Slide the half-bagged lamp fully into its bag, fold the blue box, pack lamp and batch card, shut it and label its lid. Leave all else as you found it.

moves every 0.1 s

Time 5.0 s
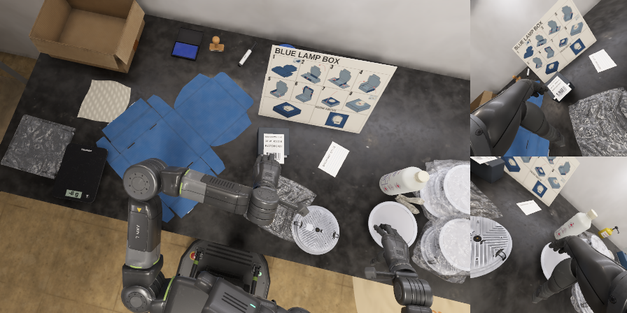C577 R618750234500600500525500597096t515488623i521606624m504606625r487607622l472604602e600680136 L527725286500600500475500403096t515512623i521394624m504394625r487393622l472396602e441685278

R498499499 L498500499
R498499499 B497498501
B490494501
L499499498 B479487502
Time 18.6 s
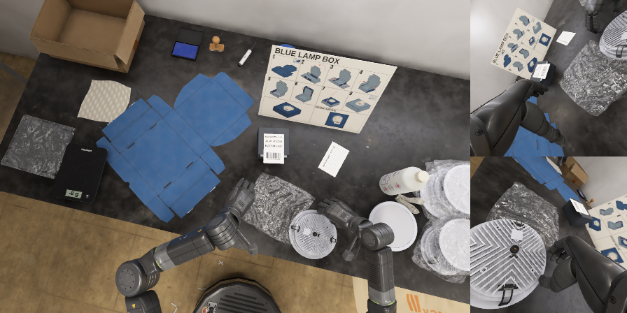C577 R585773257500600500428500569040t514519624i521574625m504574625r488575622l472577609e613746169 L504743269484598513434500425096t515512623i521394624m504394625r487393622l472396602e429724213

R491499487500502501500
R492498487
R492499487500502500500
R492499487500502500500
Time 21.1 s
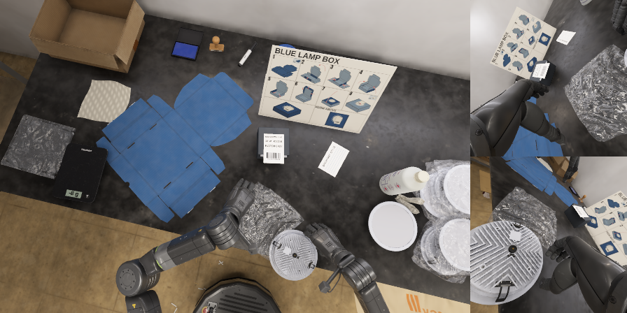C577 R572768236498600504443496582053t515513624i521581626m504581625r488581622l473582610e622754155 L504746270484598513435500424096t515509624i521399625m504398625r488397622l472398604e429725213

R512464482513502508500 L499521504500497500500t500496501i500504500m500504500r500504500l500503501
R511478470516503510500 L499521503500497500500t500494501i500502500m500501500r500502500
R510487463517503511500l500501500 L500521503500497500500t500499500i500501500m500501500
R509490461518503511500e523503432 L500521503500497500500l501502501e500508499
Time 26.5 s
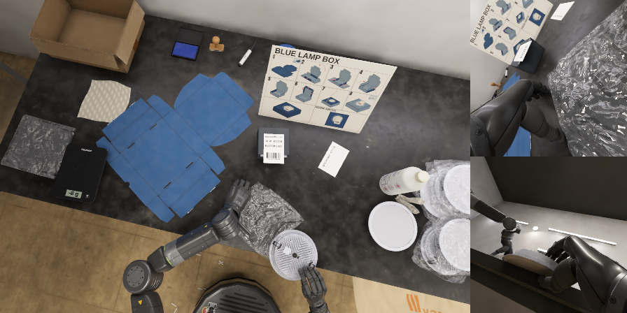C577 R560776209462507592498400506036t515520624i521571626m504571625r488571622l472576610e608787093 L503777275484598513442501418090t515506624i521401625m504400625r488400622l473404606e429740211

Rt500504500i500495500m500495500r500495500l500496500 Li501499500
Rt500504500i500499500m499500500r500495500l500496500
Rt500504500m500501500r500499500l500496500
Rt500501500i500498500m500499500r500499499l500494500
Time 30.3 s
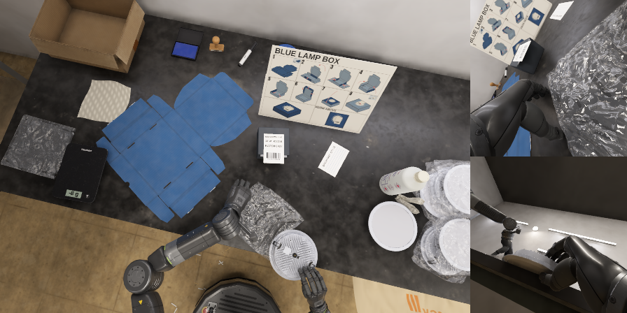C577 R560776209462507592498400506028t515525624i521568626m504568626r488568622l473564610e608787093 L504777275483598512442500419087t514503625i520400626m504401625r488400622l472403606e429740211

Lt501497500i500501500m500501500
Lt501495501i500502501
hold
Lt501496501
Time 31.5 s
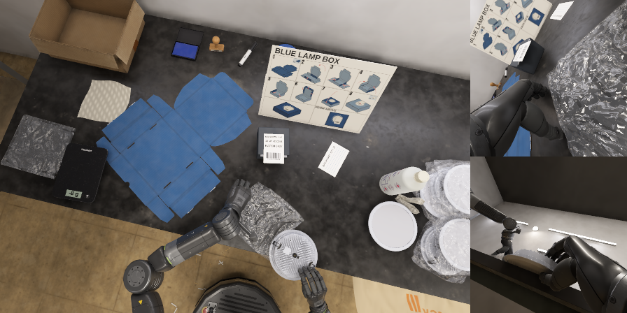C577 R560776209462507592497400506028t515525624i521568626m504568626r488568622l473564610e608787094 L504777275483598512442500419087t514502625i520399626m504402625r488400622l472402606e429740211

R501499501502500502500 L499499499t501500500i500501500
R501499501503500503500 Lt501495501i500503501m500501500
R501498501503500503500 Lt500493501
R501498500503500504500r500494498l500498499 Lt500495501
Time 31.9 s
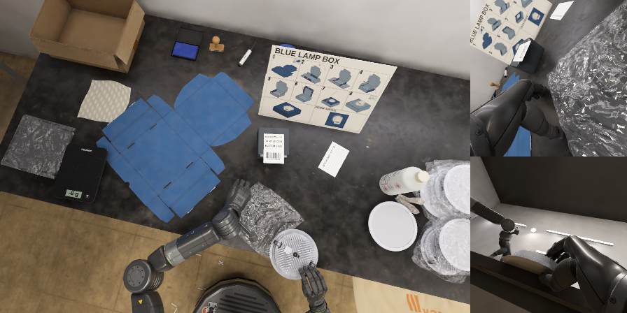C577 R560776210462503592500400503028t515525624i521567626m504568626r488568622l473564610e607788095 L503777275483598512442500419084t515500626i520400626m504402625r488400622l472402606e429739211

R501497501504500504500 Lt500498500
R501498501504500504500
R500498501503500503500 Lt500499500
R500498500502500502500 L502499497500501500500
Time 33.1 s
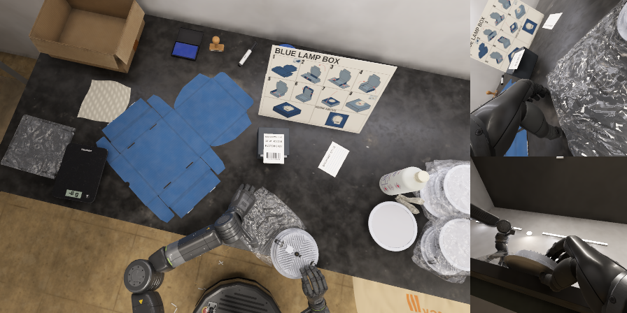C577 R561775210462496592505400498028t516525624i521567626m504568626r487568622l473563609e605789096 L508777271484598514435500424083t515500625i521403627m504403625r488404622l473408608e430740211

L506500494500503500500i501497497m500498500
L506500494500503500500i501495496l499494497
L506499494i501495496
L505499494499502500500i501496497
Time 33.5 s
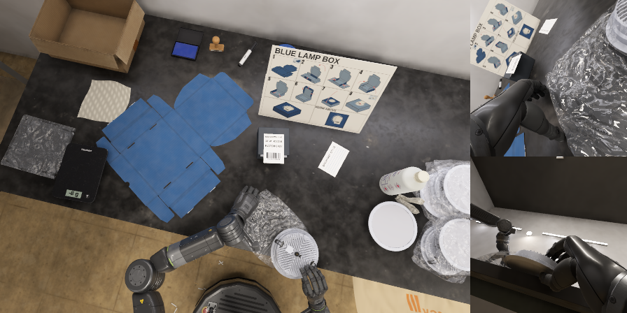C577 R561775210462496592505400498028t516525624i521568626m504568626r487568622l473563609e605789096 L510777269485598514432500427091t515506625i521399624m504401625r488401622l473404607e430740211

L505499495500502500500i500499501
L505499495500503500500i500502503
L506499494500503500500
hold
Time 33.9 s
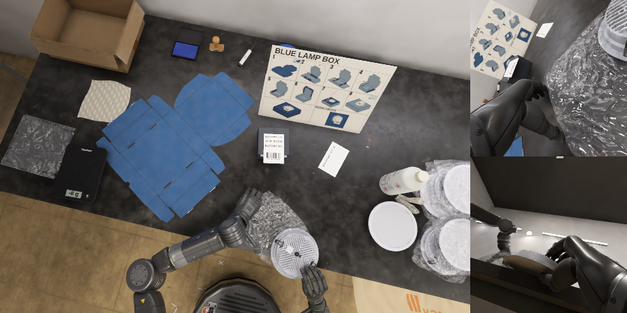C577 R561775210462496592505400498028t516525624i521568626m504568626r487568622l473563609e605789096 L512777267485598514429500429091t515506625i521398625m504401625r488401622l473404606e431741211

Lt500499501i500505501r500504500l499500500
Lt500494501i500506501m500502500r500505500l500501501
Lt500488502i500509501m500504500
Lt500488502
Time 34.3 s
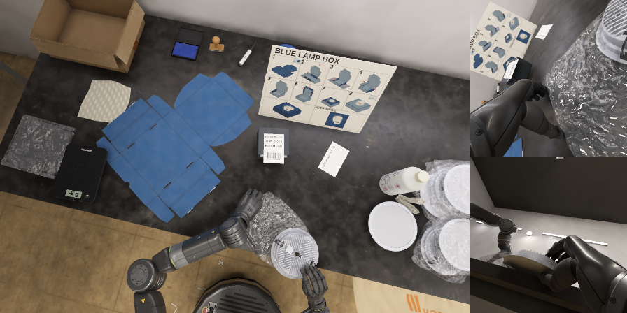C577 R561775210462496592505400498028t516525624i521568626m504568626r487568622l473563609e605789096 L513777267486598515429500430083t515500626i521402626m504402625r488405622l472405607e431741211

Lt500493501i500507501r500502500l500501500
Lt500499500i500504500r500502500
Lt500504499i500502500r500502500
R497499499500503501500 L500501498t500507499i500500499m500499500e500497501
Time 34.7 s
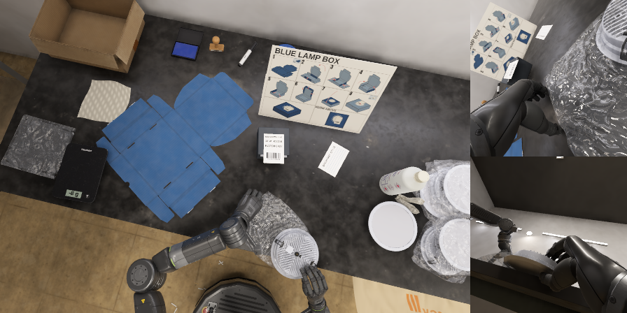C577 R561775210462496592505400498028t516525624i521568626m504568626r487568622l473563609e605789096 L513776267486598515429500430076t515497626i521406626m504405625r488407622l473406607e431741211

R494498498500509502500 L502500496r500501500l500501501
R491498496500513502500t501528491i499482494r501495499l501500500 L503500494t501505499r500501500
R490498496500515502500 L504500493i501499500
R494499497500509501500 L505500493t500502499
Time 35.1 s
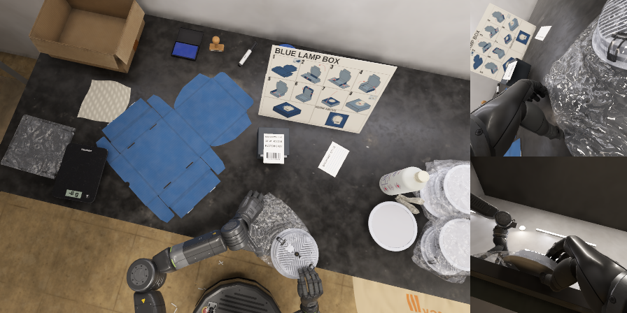C577 R559775210478497597507400498028t515525624i521567626m504568626r488568622l473563609e595794092 L514777265486598515429500430083t515502625i520405625m504404625r488408622l472407608e432740211

R501499499500498500500 L505500493t500502499r500501500
R508499502501488499500 L505500493500501500500
R512499504502482499500 L506500493
L506499493r500501500
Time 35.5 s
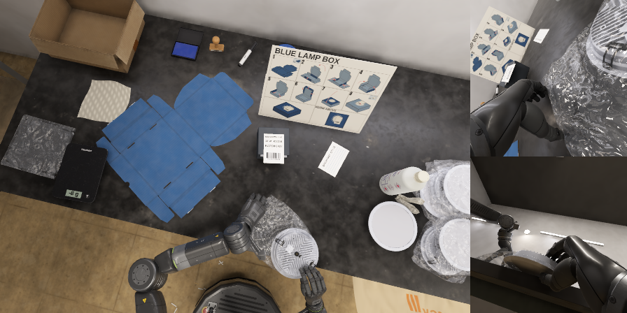C577 R561775210463496593505400498028t515525624i520567626m504568626r488568622l473563609e602791095 L517777263486598515428501430085t515504625i520404625m504404625r488409622l473407608e432740211

R499498499501501501500t502528490m500491496l499501500 L505499493l500501500
R490498495500513502500 L503499493
R487498495499517502500 L503499493
R493498497 L504500494
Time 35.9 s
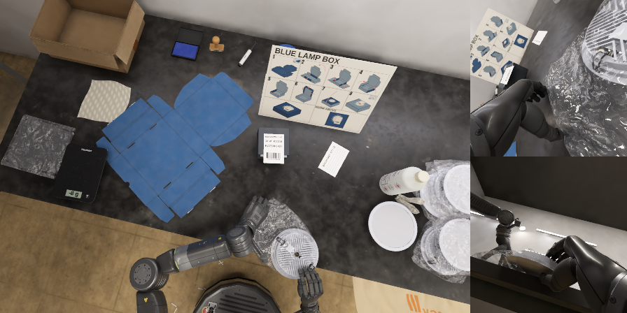C577 R558775210477497597507400498028t514525624i520567626m504568625r488568622l472564609e595793092 L518777260486598515429500430085t515504624i521404625m504404625r488410621l473409608e433741212

R501499500501499500500 L505500494
R508499502502489499500 L505500494500501501500
R511499503502484499500 L506500493
R509499502502486499500 L504499494
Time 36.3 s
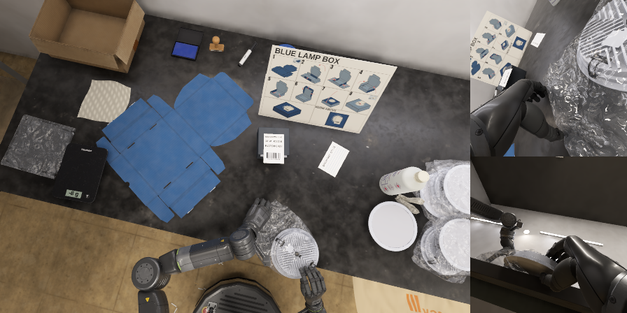C577 R561775210464496593506400498028t515525624i520567626m504568625r488568622l472564609e601791095 L521777258486598515428500431085t515504624i520404625m504404625r488410621l473408608e435741212

hold
hold
L499500499
hold
hold
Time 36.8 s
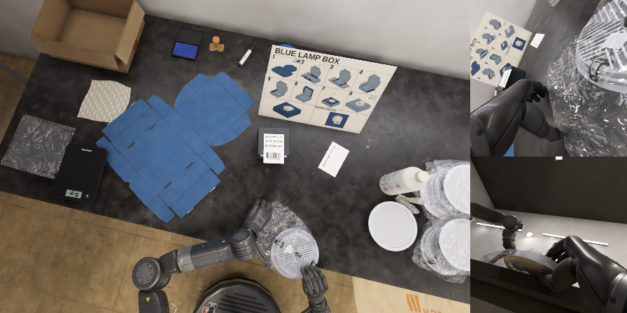C577 R561775210460495592505400497028t515525624i520567626m504568625r488568622l472564609e606789097 L521777258485598515428500431085t515504624i520404625m504404625r488410621l473408608e435741212

hold
R495498498500506501500 L501500497
R491498497499513502500 L503500495
R488498495499517502500e462516483 L505500493
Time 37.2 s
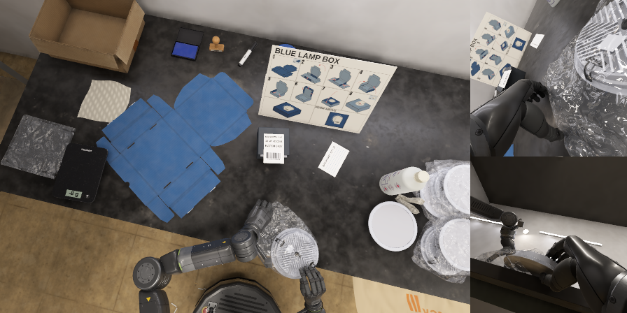C577 R560775210470496595507400498028t515525624i520567626m504568625r488568622l472564609e601791094 L522777257485598515428500431085t515504624i520404625m504404625r488410621l473408608e435741212

R491498496499515501500e466512486 L505499493
R498499499500504500500e492503497 L505499493
R505499501501492500500 L505500493
R510500503502485499500 L505500493
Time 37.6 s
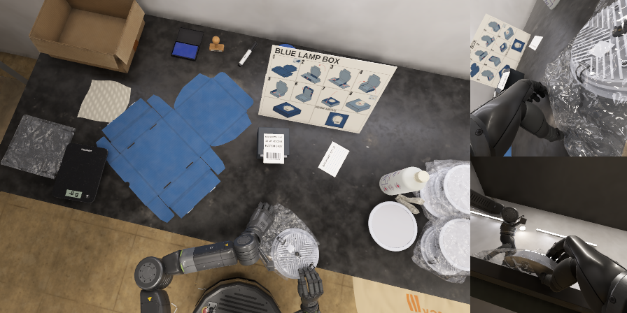C577 R560775210472496596506400498028t515525624i520567626m504568625r488568622l472564609e596793092 L524777254485598515428500431085t515504624i520404625m504404625r488410621l473408608e437741212

R509499502502485499500 L505500493
R502499500501496500500 L505500493
R494498497500507501500 L504500493
R489498496499515502500 L504499493
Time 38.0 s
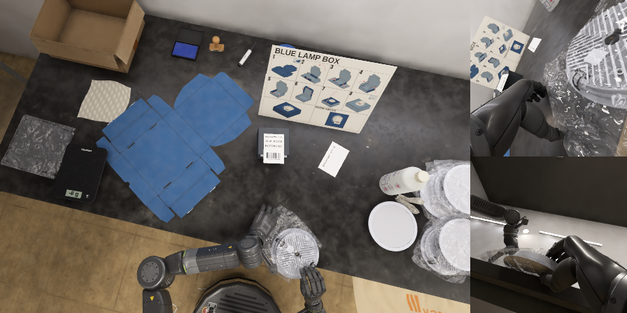C577 R560775210470496595506400498028t514525624i520567626m504568625r488568622l472564609e601791095 L526777252485598515428500431086t515504624i520403625m504404625r488410621l473408608e438742212

R490498497499514502500 L504499493
R497498499500505501500t503530490i500482494m501490497l500499500 L505499493
R504499500501494500500 L505500494
R506499501502492499500 L503500496
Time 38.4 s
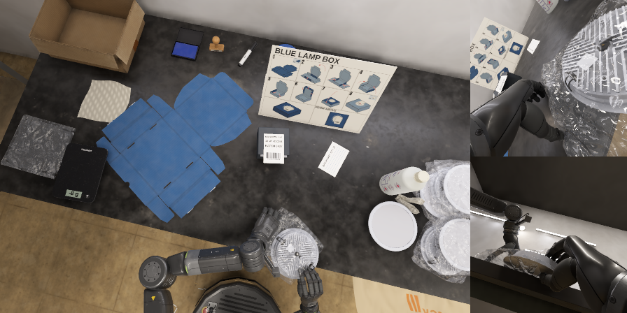C577 R559775210473496596507400498028t515525624i521567626m504568626r488568622l472564609e595793092 L528777250485598515428500431085t515504624i520404625m504404625r488410621l473408608e440742213

hold
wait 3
R500499499
hold
hold
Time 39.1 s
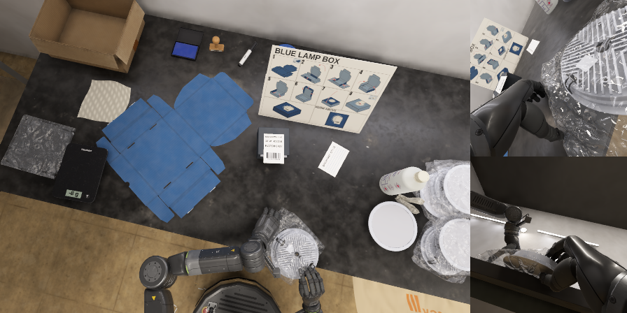C577 R560775210472496596506400497028t515525624i521567626m504568626r488568622l472563609e598792093 L528777250485598515428500431086t515504624i520403625m504404625r488410621l473408608e440742213

hold
R503499500501494500500 L501499498
R505499501501490499500 L502499497499499500500
R503498501501495500500 L503499496
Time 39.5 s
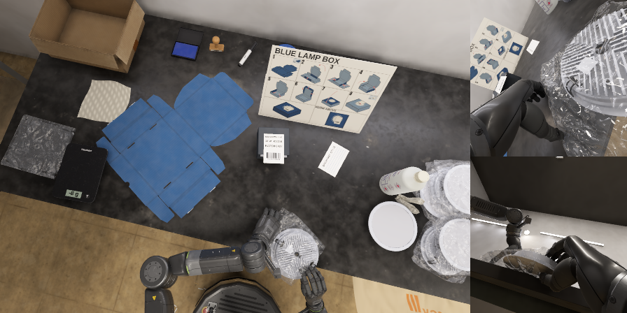C577 R561775210464496593505400498028t515525624i521567626m504568626r488568622l472563609e603790095 L528777249486598515429500430085t515504624i520404625m504404625r488410621l473408608e441742213

R498498499500503501500 L503500496500499500500
R498498498500502501500 L502500495500499500500
R502499500501495499500 L502500495500499500500
R506499502502490499500 L503499496500499500500
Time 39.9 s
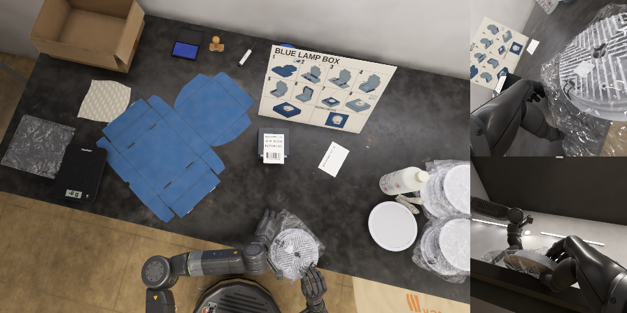C577 R561775210463496593505400497028t515525624i521567626m504568626r488568622l472563609e604790096 L529777248486598515430500429085t515504624i520404625m504404625r488410621l473408608e442742213

R506499503501490499500 L502497497500499500500
R503499501501493500500 L494483501500498497500
L484466505501497493500e480487500
R499498499 L474455507503496487500i500501500e466487497
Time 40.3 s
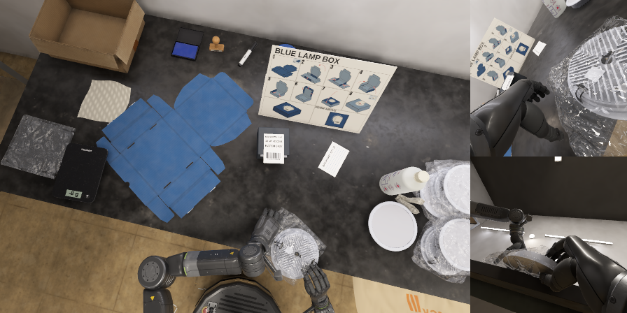C577 R562775211455495589505400497028t515525624i521567626m504568626r488568622l472563609e609787099 L527769249491598515432505427085t515504624i521404625m504404625r488410621l473408608e439740213

L470456505503495483500t500502500i500496500m500497500r500491500l500494498e459493492
L469458504504494481500i500496500e457498488
L471460504503494481500t500501500r500492500l500494498
L481474502502496488500l500497499
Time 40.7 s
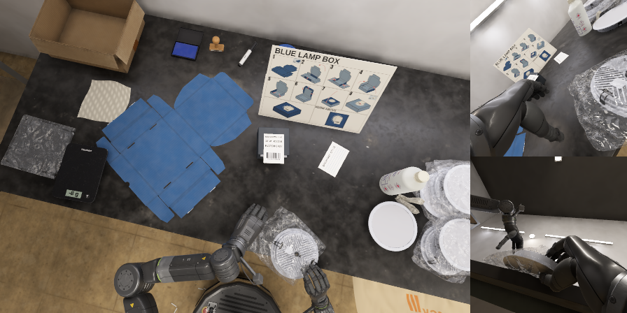C577 R562775211455495589505400497028t515525624i521567626m504568626r488568622l472563609e609787099 L516753251514597520441525423090t515506624i521400625m504401625r488401622l472402606e423738209

hold
hold
hold
L499499499
hold
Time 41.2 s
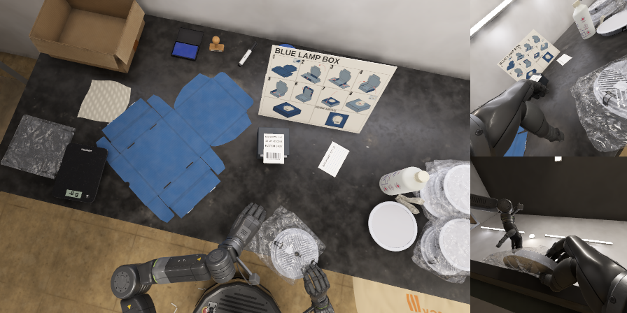C577 R562775211455495589505400497028t515525624i521567626m504568626r488568622l472563609e609787099 L516752251515597520442526422090t515506624i521400625m504401625r488400622l472401605e421738208

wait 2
R499499500
R498499501 B498499500
R498498503 B497497500
R497498504 B495496500
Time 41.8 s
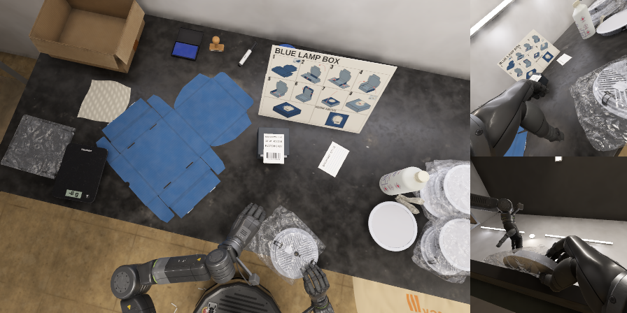C577 R562775211455495589505400497028t515525624i521567626m504568626r488568622l472563609e609787099 L516752250515597520442526422090t515506624i521400625m504401625r488400622l472401605e421738207

R497498505 B495496500
R496499507 B493495500
R495499509 B493494500
R495499510 B491493500
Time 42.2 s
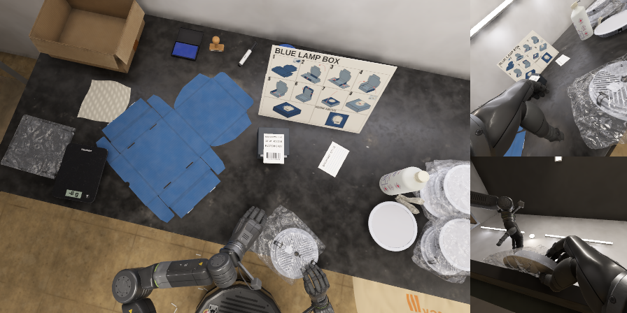C577 R562775211455495589505400497028t515525624i521567626m504568626r488567622l472563609e609788099 L517752247515597520442526422090t515506624i521400625m504401625r488400622l472401605e422738204

R494498511 B490492499
R494499512 B489491499
R493498512 B489491500
R493499513 B488491500
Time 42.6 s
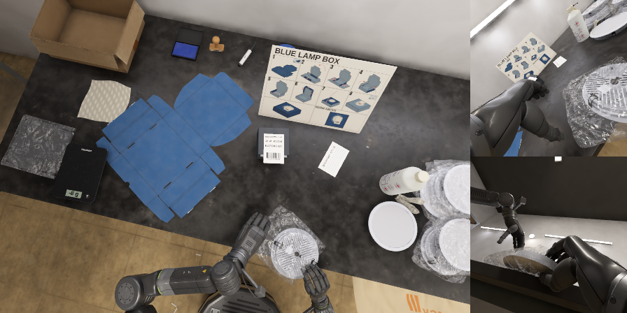C577 R562775211455495589505400497028t515525624i521567626m504568626r488568622l472563609e609790099 L520752242515597521442526423090t515506624i521400625m504401625r488400622l472401605e425738199

R492499515 B487490500
R492499515 B487489499
R493498515 B487489500
R493498516 B487489500
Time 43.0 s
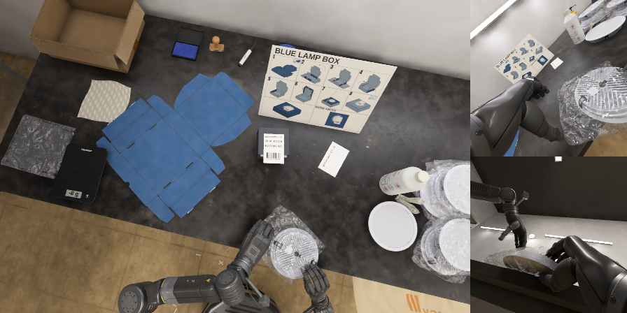C577 R562775211455495589505400497028t515525624i521567626m504568626r488568622l472563609e610792099 L523752236515597521442526423090t515506624i521400625m504401625r488400622l472401605e428738193

R492499516 B486489500
R491499516 B486489499
R491499516 B486489499
R492498515 B487489500
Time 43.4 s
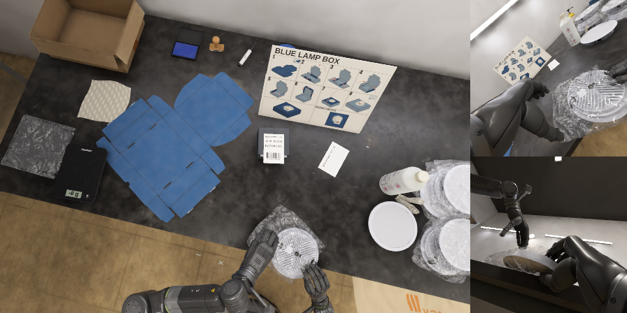C577 R562775211456495589505400497028t515525624i521567626m504568626r488568622l472563609e609793098 L526752230515597521442526423090t515506624i521400625m504401625r488400622l472401605e431738187

R493498515 B487490500
R493498514 B487490500
R493498514 B487490500
R493499513 B488490500
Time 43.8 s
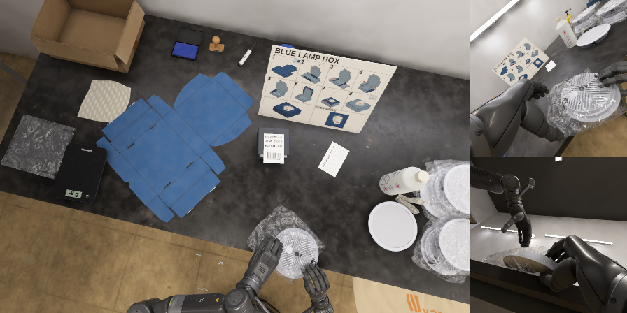C577 R562775211455495589505400497028t515525624i521567626m504568626r488568622l472563609e609794098 L529752224515597520442526423090t515506624i521400625m504401625r488400622l472401605e434738181

R494498512 B489491500
R494498511 B490492499
R495499510 B491493500
R495499509 B492494500
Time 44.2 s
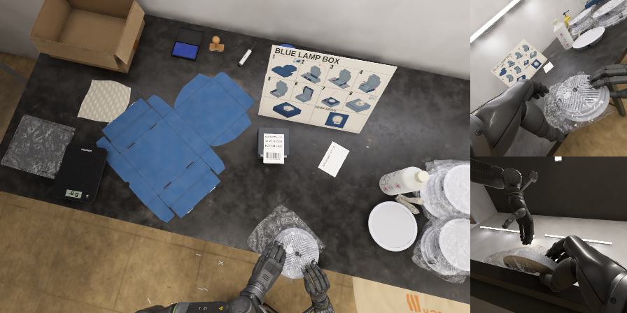C577 R562775211456495589505400497028t515525624i521567626m504568626r488568622l472563609e609794098 L532752219515597520442526423090t515506624i521400625m504401625r488400622l472401605e437738176

R496499507 B494495500
R496498506 B495496499
R497498505 B496497500
R498498503 B496497500
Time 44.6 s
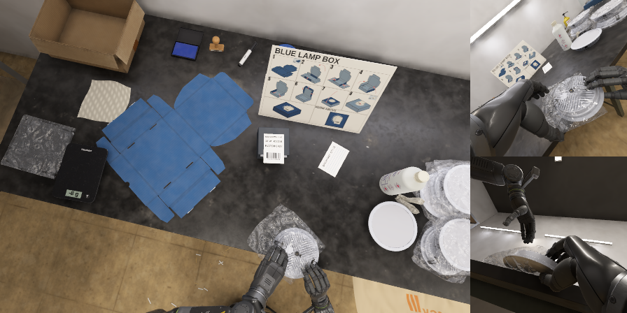C577 R562775211456495589505400497028t515525624i521567626m504568626r488568622l472563609e609793098 L533752216515597520442526423090t515506624i521400625m504401625r488400622l472401605e438738173

R499498502
hold
hold
hold
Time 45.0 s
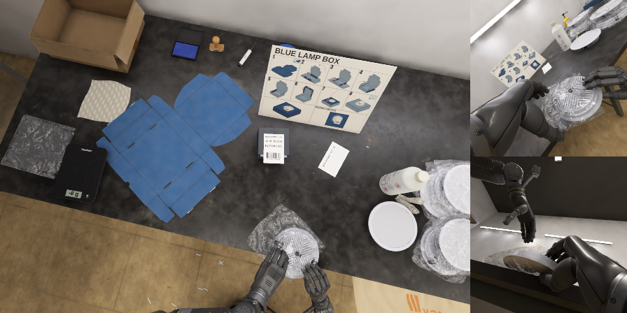C577 R562775211456495589505400497028t515525624i521567626m504568626r488568622l472563609e609793098 L533752215515597520442526423090t515506624i521400625m504401625r488400622l472401605e438738173

hold
hold
Re505497503
Re513492506
R500498499e519488510
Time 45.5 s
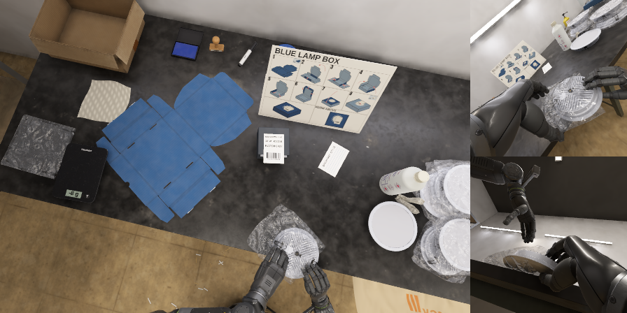C577 R562775211456495589505400497028t515525624i521567626m504568626r488568622l472563609e611792099 L533752215515597520442526423090t515506624i521400625m504401625r488400622l472401605e438738173

Re521485512
Re520484513
Re519483514
Re518482515
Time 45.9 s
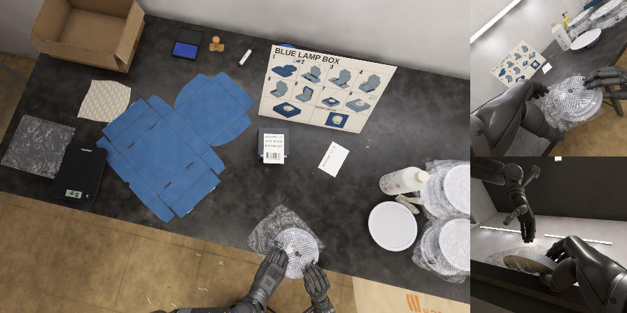C577 R562775211456495590505400497028t515525624i521567626m504568626r488568622l472563609e619786104 L533752215515597520442526423090t515506624i521400625m504401625r488400622l472401605e438738173

Re517481516
Re515481516
Re513480517
Re512479518
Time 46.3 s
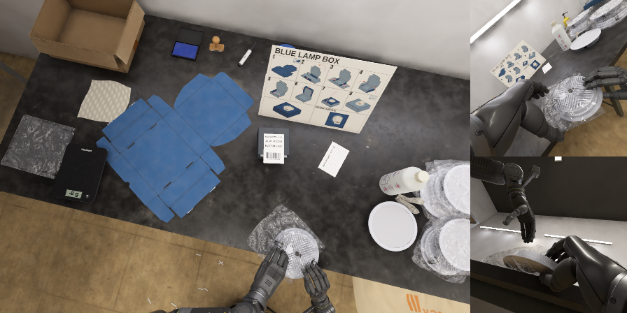C577 R562775211456495590506400497028t515525624i521567626m504568626r488568622l472563609e625779110 L533752215515597520442526423090t515506624i521400625m504401625r488400622l472401605e438738173

Re511478519
Re508479519 Lt500499500i500502500m500501500r500501500l500499500
R500498498500504500500 L492500494503501497500t500493500i500508500m500507500r500507500l500503502
R500498496500509500500e499500500 L482502488507501494500t500488500i500513500m500512500r500512500l500508504
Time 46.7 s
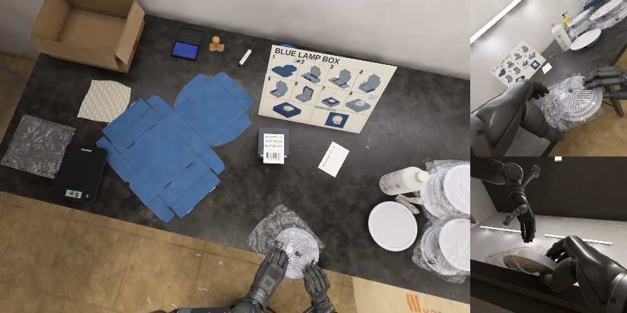C577 R562775211457495590505400497028t516525624i521567626m504568626r488568622l472563609e629771116 L533752215517596521442527423085t515504625i521404625m504403625r488402622l472401605e437739172

R499497494501513500500 L475504483510502492500t500489500i500512500m500512500r500512500l500510504
R499497494501513500500 L475503482511502491500t500490500i500512500m500512500r500512500l500510503
R499498495501513501500 L476506482511502491500t500489500i500512500m500512500r500512500l500511501
R500498495501513501500 L478509482512502490500t500490500i500510500m500511500r500511500l500509499
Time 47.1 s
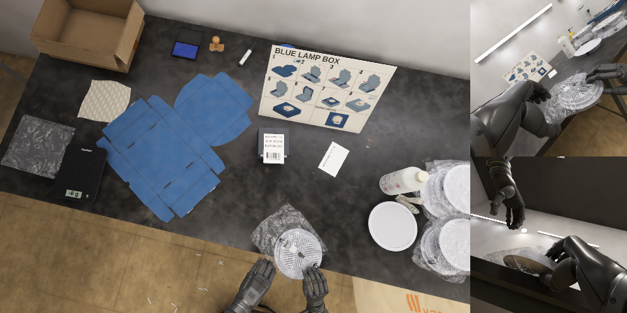C577 R563775209473496596505400497028t516525624i521567626m504567626r488567622l472563609e627775113 L523754209528590535444544430056t515490625i521420625m504418626r488418622l473416611e422744161

R499497495501514500500 L481513481513501489500t500491500i500505500m500505500r500505500
R499497496501514500500 L483516480514501488500t500500499r500503500l500503499
R500498496500513500500 L486518479515500488500t501491498i500507499m500504499
R500498497501513500500 L488520479516500488500t500498500i500501500m500502500
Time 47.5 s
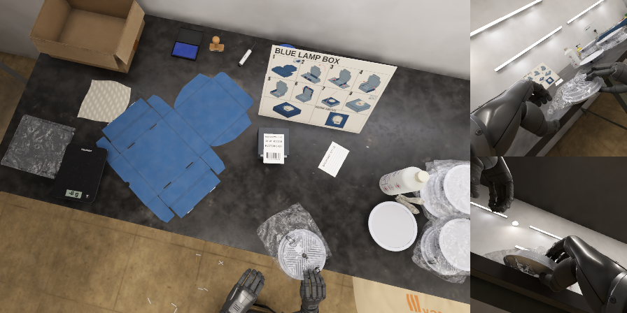C577 R563775208492495600504400496028t516525624i521567626m504567626r488567622l472563609e622780111 L517759202541576550452565441042t515483624i521426625m504424625r488424622l473422609e409751145

R500499497501513500500e487509500 L491520479515500488500t500494500i500503500m500502500
R499499498501513500500 L491521480515500488500t499502501i500497501
R500498498501513500500 L494515485511500491500i500498500m500499500e497526463
R500498498501513500500 L497508492e499513481
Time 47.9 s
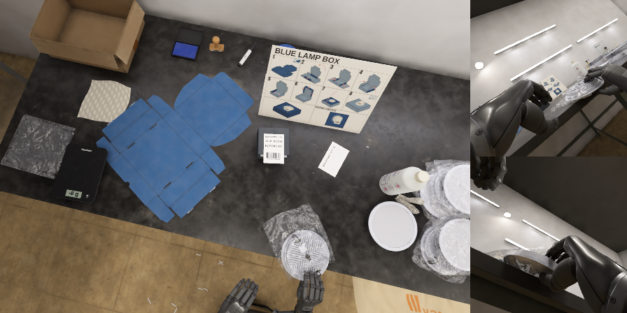C577 R564775208507495600503400495028t516525624i521567626m504567626r488567622l472563609e617784111 L514766196551560562462580454038t515479624i521427626m504426625r488425622l473423609e406763127

R500498498501513500500 Lt500501500
R500499498500513500500
R500498499501514500500
R500499499501514500500 L500499499
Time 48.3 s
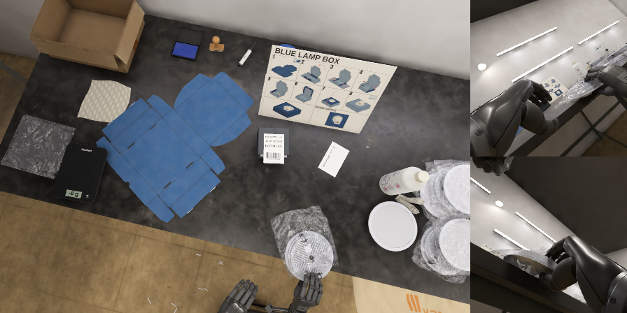C577 R565775207527495596502400495028t516525624i521567626m504567626r488567622l472563609e610788111 L514767195552557563464582456040t515481624i521425625m504425625r488425622l473423609e406763127

R499498500501513500500
R501498500500513500500
R501499500499510500500
R501500499497506500500e495501501
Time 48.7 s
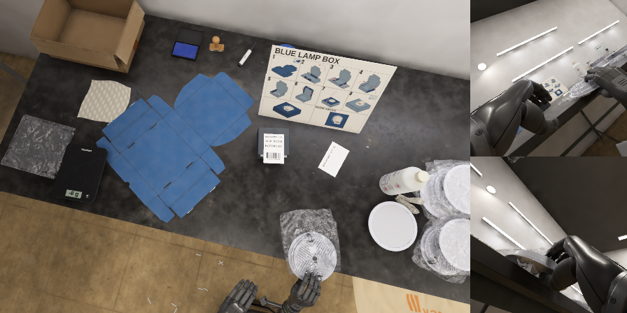C577 R565775207543496590501400495028t516525624i521567626m504567626r488567622l472563609e602790112 L514767195552557563464582456040t515481624i521425625m504425625r488425622l473423609e406763126

R500500499495502501500
R500500498495501501500
R500501499495501501500
R501501499495501501500
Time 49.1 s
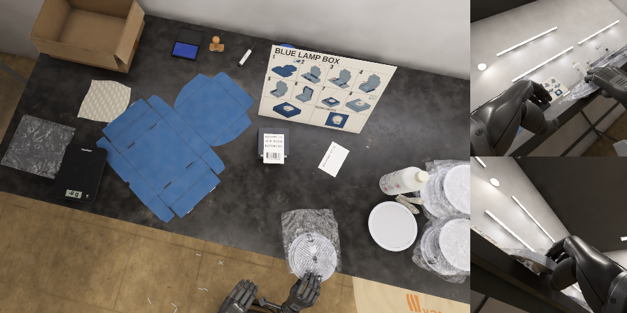C577 R565776207546503589502400502028t515524624i521567626m504567626r488567622l472563609e602791111 L514767195552557563464582456040t515481624i521425625m504425625r488425622l473423609e406763126

R501500499496501501500
hold
hold
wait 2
L501499499
